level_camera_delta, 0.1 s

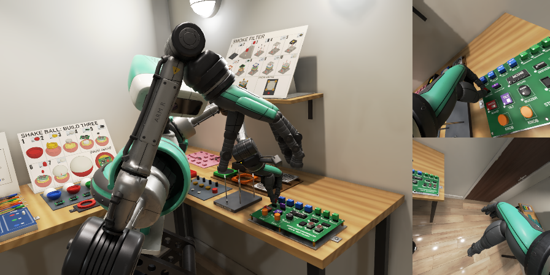R 73 159 501, 0 100 -1, 100 0 7, 96, tips 15 -12 123, 21 106 124, 4 106 125, -13 107 122, -28 104 102. L 188 431 954, 4 100 3, -74 5 -67, 0, tips 15 -39 125, 16 -55 126, 6 -44 66, -10 -41 59, -22 -40 54. Base. Camera 486, -2 21 98, 100 9 0

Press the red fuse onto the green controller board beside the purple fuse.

R500500500 L499503500t501493498i501507498m500500500r500500500l500500500 B500500500
